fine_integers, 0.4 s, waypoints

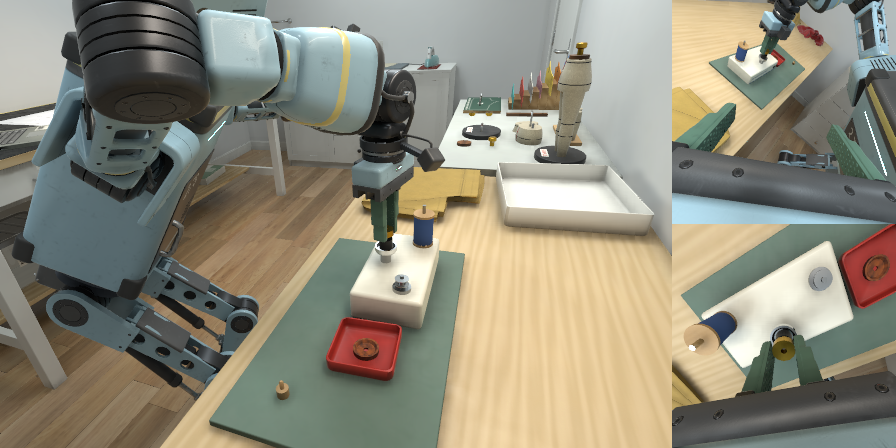R 492 -305 120, 1 0 -100, -61 -79 0, 25. L 445 102 281, -11 -89 -44, -96 -2 29, 110. Camera 397 -863 420, 2 89 -45, 100 -6 -6
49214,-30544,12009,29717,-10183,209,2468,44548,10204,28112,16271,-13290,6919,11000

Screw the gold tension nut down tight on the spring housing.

49217,-30559,11829,21837,-22723,96,0,44580,10186,28108,16273,-13290,6916,11000
